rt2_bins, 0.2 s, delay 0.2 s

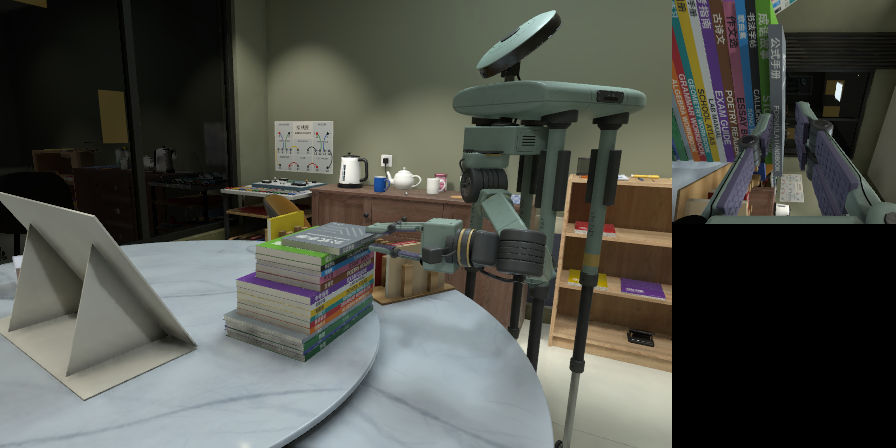R 786 302 189, 53 -84 -4, 2 -3 100, 24. Base. Camera 1203 955 379, -44 -88 -21, -90 45 1

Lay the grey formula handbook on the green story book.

0 134 119 128 129 128 128 205 128 128 128
